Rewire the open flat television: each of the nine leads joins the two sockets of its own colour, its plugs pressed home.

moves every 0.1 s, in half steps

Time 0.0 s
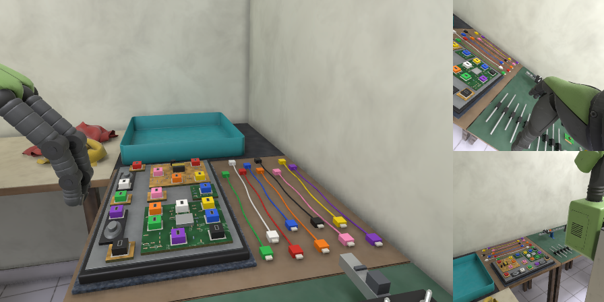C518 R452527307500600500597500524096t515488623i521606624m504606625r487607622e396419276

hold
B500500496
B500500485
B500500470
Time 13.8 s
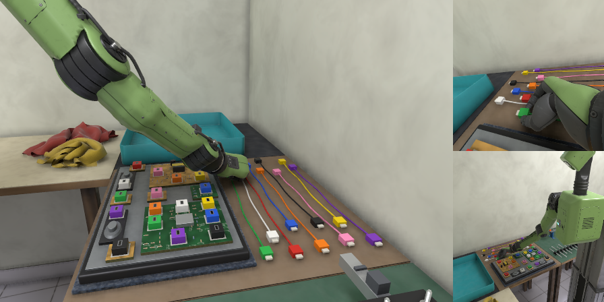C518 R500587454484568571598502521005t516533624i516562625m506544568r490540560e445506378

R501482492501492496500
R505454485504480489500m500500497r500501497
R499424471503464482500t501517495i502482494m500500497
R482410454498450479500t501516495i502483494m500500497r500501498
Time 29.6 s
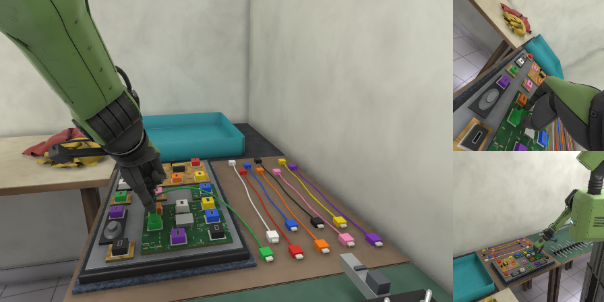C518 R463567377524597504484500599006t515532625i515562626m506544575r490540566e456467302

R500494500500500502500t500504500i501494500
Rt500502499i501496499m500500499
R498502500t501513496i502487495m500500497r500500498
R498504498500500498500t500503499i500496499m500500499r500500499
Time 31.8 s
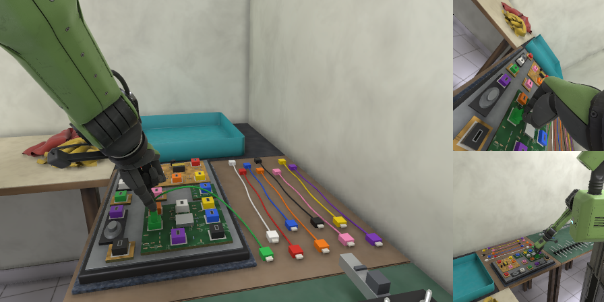C518 R463568377527596506483499599000t515539623i517552624m506545564r490542557e454469301

R500498500498498500500t500486501i498518502m500499505r500498507
R500486498492488497500i498518502r500499506
R498472500485476491500t500496500i499507501m500500502
R492456501474466483500i500501500
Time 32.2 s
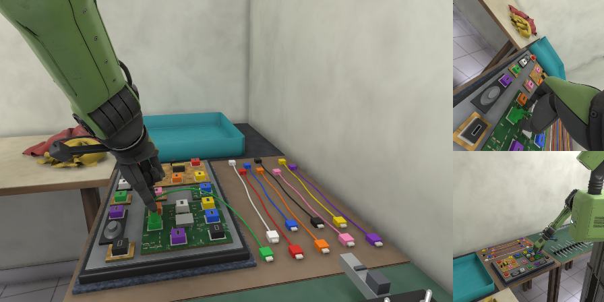C518 R463566377528596504477503597017t515525624i515570625m506544570r490540565e459463304

R483450503468462476500i500497500
R483454503470474476500m500500502
R490464500479490478500m500500502
R494468499485498479500
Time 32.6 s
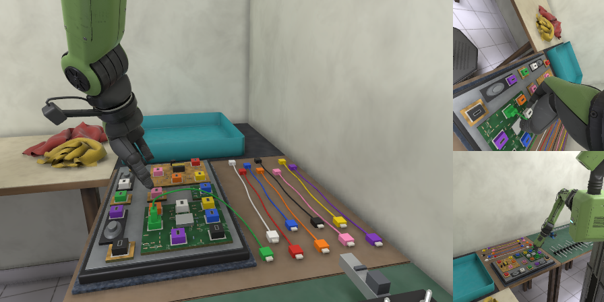C518 R461556377546588491460530587016t515525624i515569625m507544573r490540566e471449319

R497466495487500480500m500500502
R511456496487512471500
R529442495490526464500
R545444498500540464500
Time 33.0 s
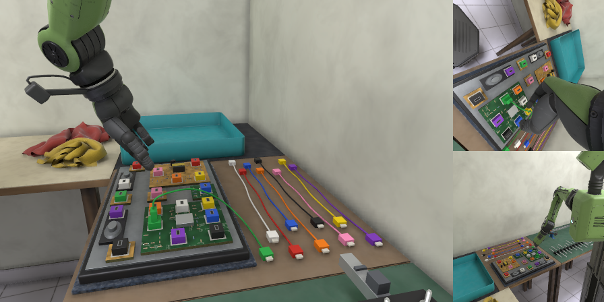C518 R464546375561576478476544586016t515525624i515568625m507544574r490540566e474445326

R556456496511550470500
R556468494519558475500
R554476495522560479500
R545484496523560484500
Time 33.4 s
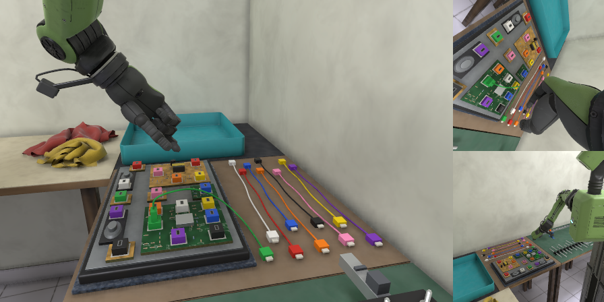C518 R476538374562568461521534592016t515525624i515568625m507544574r490540566e469454316

R541488499521560485500
R538490501519560487500
R541492499517562487500
R545492498515562486500
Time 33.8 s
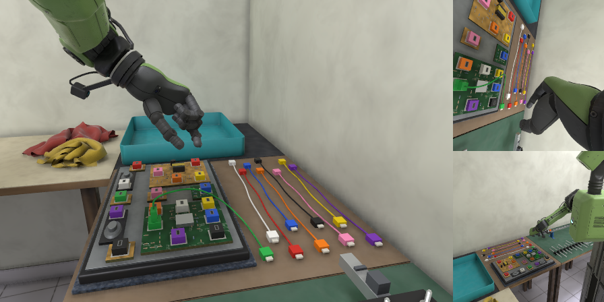C518 R483537373547569445563518576016t515525624i515568625m507544574r490540566e459473312

R549494496510562488500
R566490493505558485500
R587484491501550484500
R604482488497538481500
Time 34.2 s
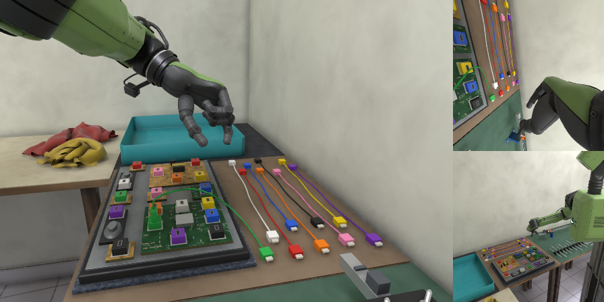C518 R494535371529569434588508546016t515525624i515568625m507544574r490540566e457484321

R612478485497528483500
R600480485498518486500
R575484487502512488500
R542488491501506492500
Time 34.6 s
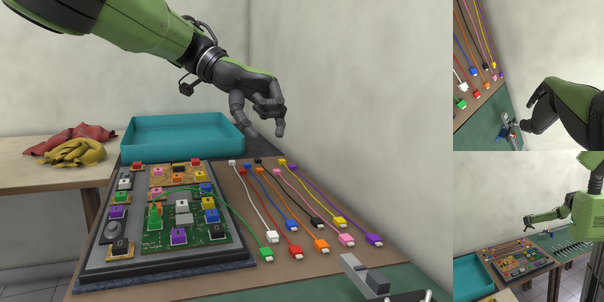C518 R516532368521566428596497526016t515525624i515568625m507544574r490540566e461482328

hold
hold
R500498500
R500500500500500500500
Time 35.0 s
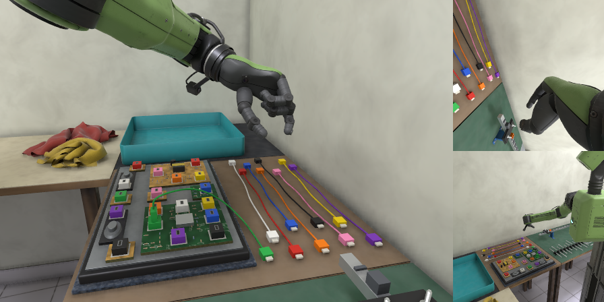C518 R518531368522565428597496526016t515525624i515568625m507544574r490540566e462482328

R500506500
R500516500e500516500
R500526500e502530500
R500538500e500540500
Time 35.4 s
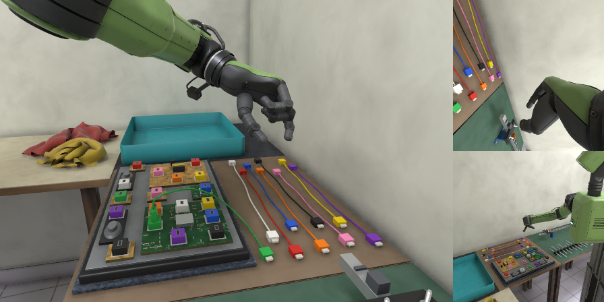C518 R518534368522565428597496525016t515525624i515568625m507544574r490540566e462485328

R500548502e498544500
R500554502e498548500
R500550502e498548500
R500548502e498546500
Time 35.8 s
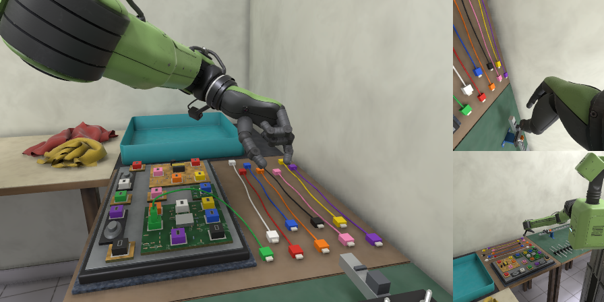C518 R518545368521566428597497526016t515525624i515568625m507544574r490540566e461495328

R498548500e498546500
R498546500e500544500
R500544502e500544500
R500546502e500546502
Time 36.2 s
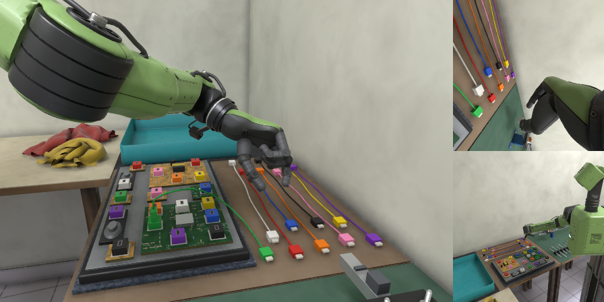C518 R518555368521566428597497526016t515525624i515568625m507544574r490540566e461505328

R500546502e500544500
R500546502e500544500
R500546502e500544500
R500546502e500546500
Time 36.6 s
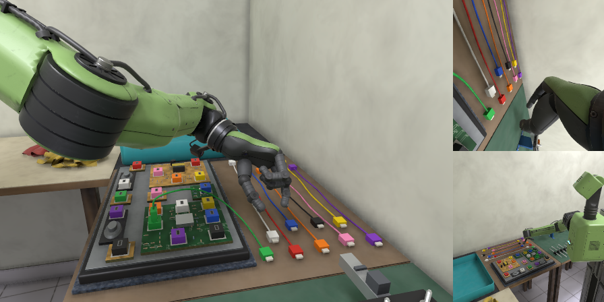C518 R518565368521566428597497526016t515525624i515568625m507544574r490540566e461515328

R500546500e500544500
R500544500e500544500
R500536502e502540500
R500524502e502530500
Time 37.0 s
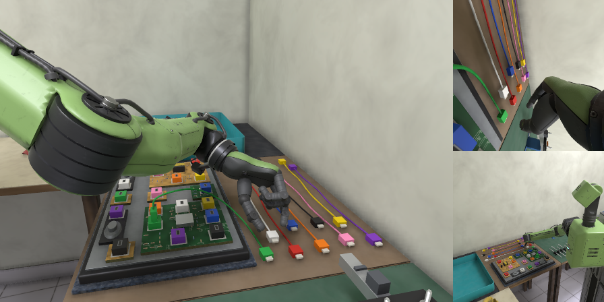C518 R518573368521566428597497525016t515525624i515568625m507544574r490540566e462525328

Re502514500
hold
R498500500
hold
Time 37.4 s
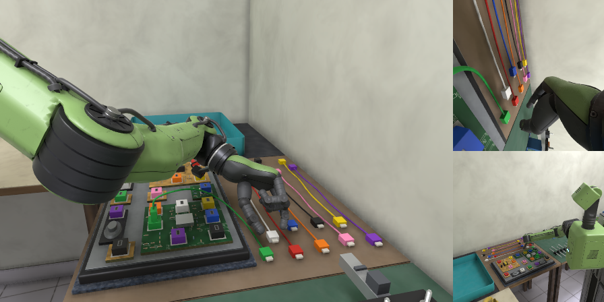C518 R518575368522565428597496525016t515525624i515568625m507544574r490540566e462526328

hold
R496512489509528497500
R491524482517552495500
R492532488515540497500
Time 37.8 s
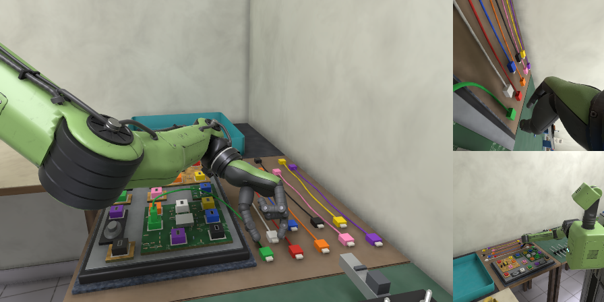C518 R517578366509570429600493506016t515525624i515568625m507544574r490540566e460530332

R497532495508514501500
R499530496504502503500
R498526498504500503500
R500518500
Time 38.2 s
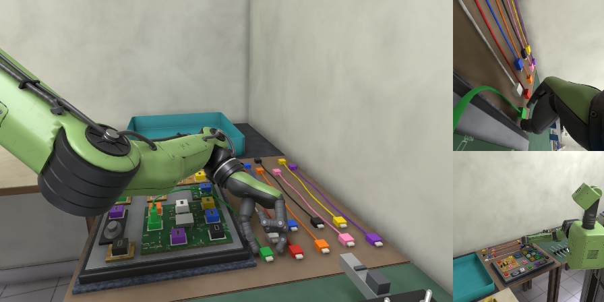C518 R516585366503573432600495499015t514526624i515568625m507544574r490540566e459533333

R500514500502498502500
R500508500500494502500
R502506502498488502500
R505502505495478503500t502496501
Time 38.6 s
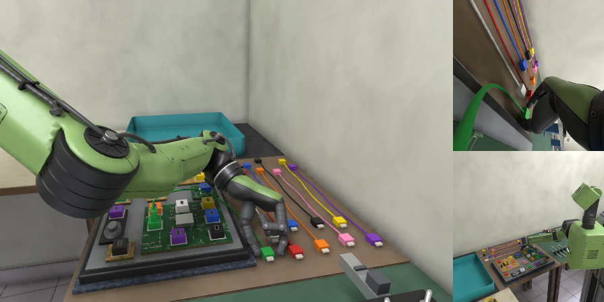C518 R517587366506573432600497506015t514526624i515568625m507544574r490540566e458533333

R508502510493468505500
R508502510493466505500t502498501
R508504510493470505500
R505504507495482503500t502501500
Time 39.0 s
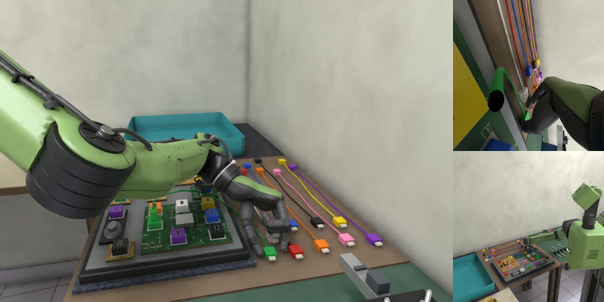C518 R519587368519570431596502528019t515522625i515568625m507544574r490540566e459531329

R501502504498492502500t501507500i500496500
Rt501512499i501491500
R502502502t501510498i502493499m500500499r500500499
Rt501516495i502484495m500500497r500500497
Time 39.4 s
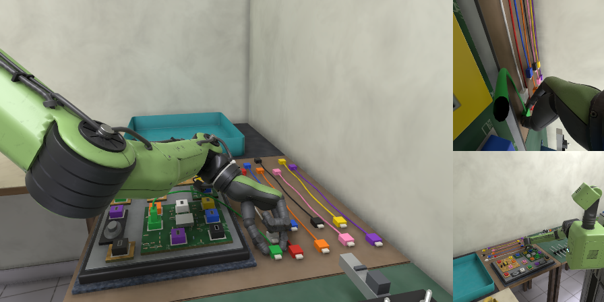C518 R520587368520569431595502530007t516532624i515564626m507544574r490540566e459531329

Rt501519494i503479493
Ri503481494m500500497r500500497
Rm500500497r500500497
Rm500500497
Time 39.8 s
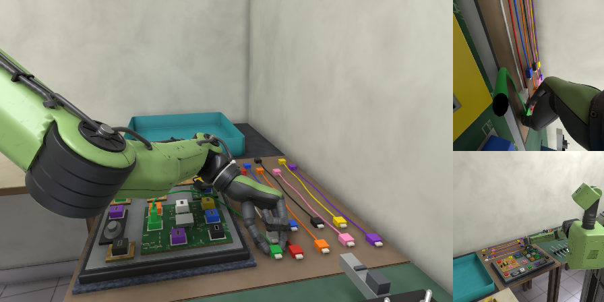C518 R520587368520569431595502530005t515533624i515563625m507544570r490540561e459531329

Rt502517494m500500497r500500497
R498500502500498500500m500500497r500501497
R490480508498492498500
R481454517497484493500t502514496i503484495m500500497r500501497
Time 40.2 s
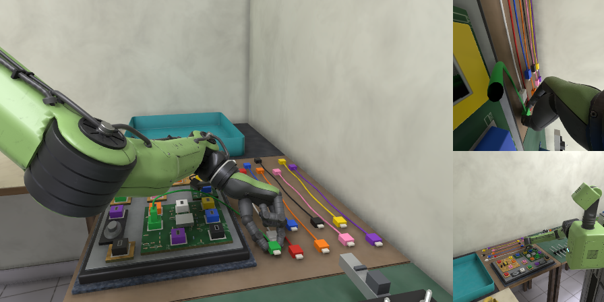C518 R519584370524568431594501534005t515533624i515562625m507544567r490541558e459530328

R460434530495474491500t501508498i501490497m500500497
R438426540495466491500t501506498i501492497r500501498
R424430541499460492500t501508497i501491497m500501498
R418434540503454492500t501511497i501490497r500502499
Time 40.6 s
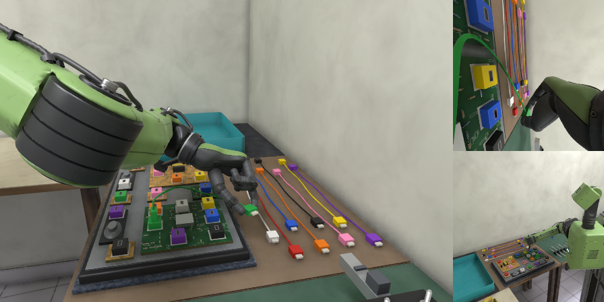C518 R506569378547566441581495558007t515532624i515562625m507545564r490542556e464519322

R425442534499448494500t502513496i502488496
R436452527489446492500t501515496i502486496
R448466521477448492500t502516495i503484495
R454476520467450490500t502518494i503483494
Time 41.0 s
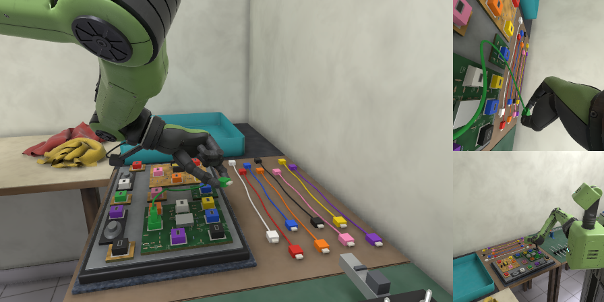C518 R495559383568559456556497583006t516533624i515562625m507545563r490544555e475490328

R453482522462454487500
R451482524464458486500
R449478524474466487500
R452476520488476490500t502515495i502485495m500500499
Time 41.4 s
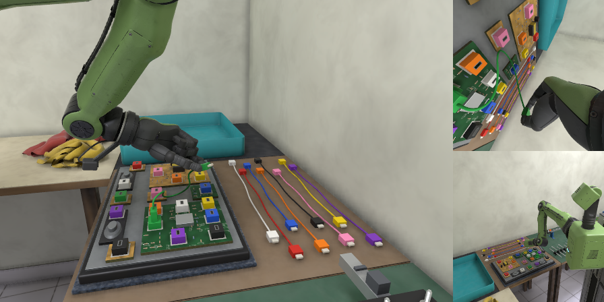C518 R483554390587540470526516595006t516533624i516562625m507545563r490544555e478472358

R470484511495488495500t501509497i501491497
R489494504498496498500t501507498i501493498
hold
hold
